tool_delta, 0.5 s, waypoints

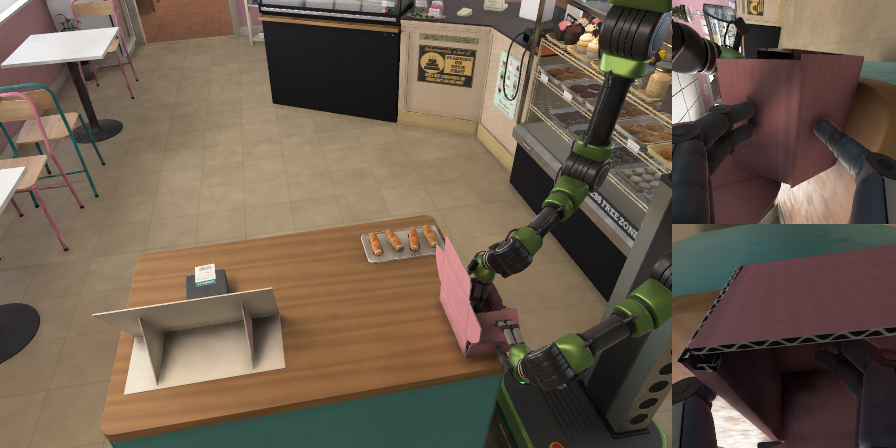R 339 1099 1034, -34 94 -5, 13 0 -99, 55, tips 0 -36 145, 12 36 146, -12 35 146. L 378 1038 827, -14 31 94, -1 95 -31, 56, tips 0 37 146, 12 -36 147, -12 -36 147. Base. Camera 1123, -3 62 79, 100 4 0

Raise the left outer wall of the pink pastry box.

R505500509503500499510t500500500i500520502m500500500 L497490521457498502499t500500500i500500500m500500500 B500500500
